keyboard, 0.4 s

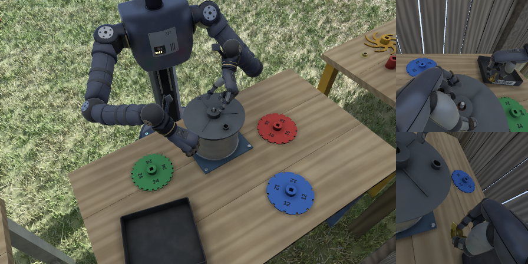R -76 842 577, 0 100 1, 97 0 -24, 7, tips 16 30 125, 16 59 126, 7 45 62, -10 43 56, -22 42 51. L 20 778 752, -62 68 -38, -52 0 85, 46, tips 15 -5 124, 15 -88 125, 6 -44 74, -10 -40 66, -22 -39 60. Base. Camera 1022, -4 79 62, 100 6 0

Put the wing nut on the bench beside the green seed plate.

R> a16 f81 s29 e2 x7 thumb 0 2 -2 index 1 -2 -1 L> x1
